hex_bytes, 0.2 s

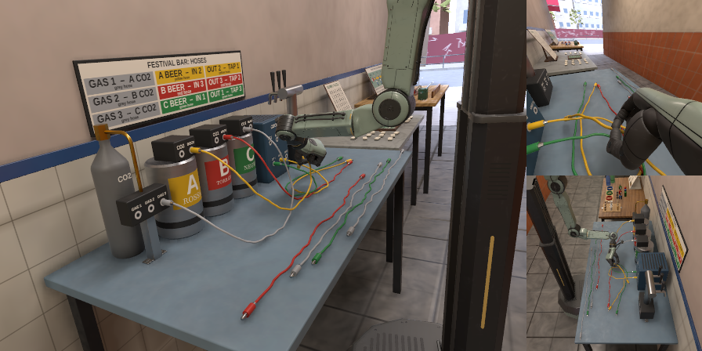R 131 409 1361, -17 84 52, 95 0 31, 0, tips 22 49 127, 25 62 130, 8 54 76, -14 52 67. Base. Camera 1309, -3 31 95, 100 9 0

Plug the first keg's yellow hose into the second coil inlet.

8558556AB7EF81A82DFEC800800800800800800800800800800800800800800800
